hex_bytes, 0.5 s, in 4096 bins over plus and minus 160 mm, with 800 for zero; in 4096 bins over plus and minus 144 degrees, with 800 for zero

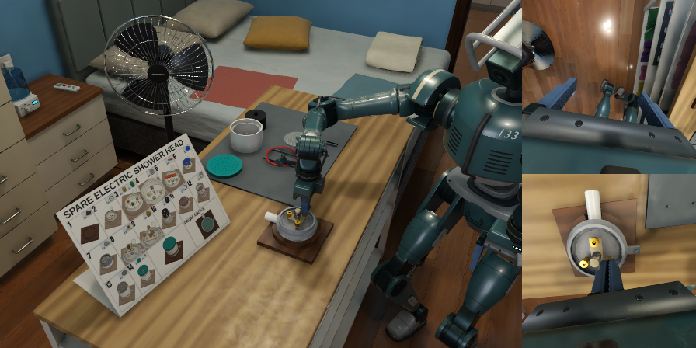R 122 907 1009, -1 100 0, 35 0 94, 3. L 490 765 639, 0 100 0, -76 0 65, 110. Base. Camera 1802, 0 61 79, 100 0 0

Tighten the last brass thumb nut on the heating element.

7FF7FC7FE802801472F06800800800800800800000800800800
